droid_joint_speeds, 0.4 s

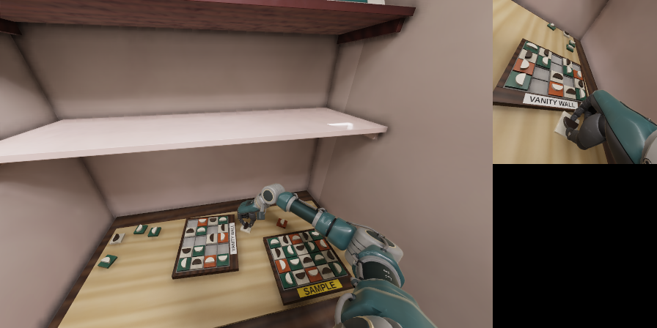R joints 20 61 -20 89 79 -58 -29, 537 -364 90, 0 0 -100, 84 54 0, 6, tips 15 30 124, 16 58 125, 7 44 64, -10 42 56, -22 42 51. Torso joints 765. Base. Camera 126 -60 692, 70 -52 -49, -60 -80 0

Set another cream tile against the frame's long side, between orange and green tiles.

[0.24, -0.27, -0.24, 0.14, 0.01, -0.27, -0.35, 1.00, 0.000, 0.000, 0.000, 0.000, 0.000, 0.000, 0.000, 0.000, 0.000, 0.000, 0.000, 0.000, 0.000, 0.000, 0.000, 0.000, 0.000, 0.000, 0.000]
